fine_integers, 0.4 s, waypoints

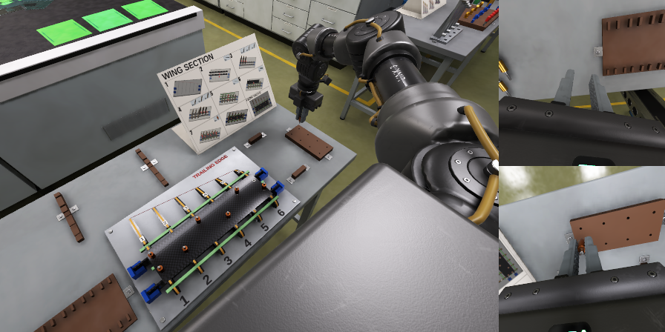R 528 -638 918, 0 -1 -100, -100 -6 0, 11. L 371 448 973, 0 0 -100, -29 -96 0, 26. Base. Camera 109 -48 1520, 47 -39 -79, -63 -78 0
52779,-63758,91769,22878,-21471,91,1135,37144,44823,97289,-31063,4617,19,2577,0,0,0

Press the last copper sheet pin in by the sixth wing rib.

50182,-55454,94341,22883,-21452,44,34,37085,44846,97309,-31061,4618,9,2577,1,-1,0
